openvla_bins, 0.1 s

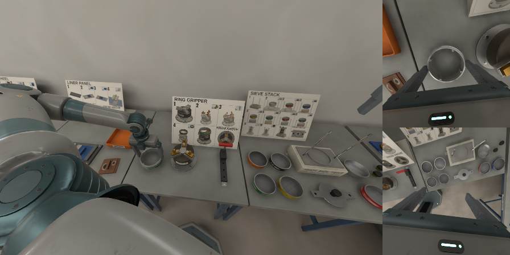R 517 -25 312, 0 69 72, 87 36 -34, 128. L -230 160 723, 0 69 72, 99 8 -8, 123. Base. Camera 682, 0 -69 -72

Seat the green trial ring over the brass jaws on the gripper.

128 128 128 128 128 128 255 130 118 117 128 131 131 225 128 128 128
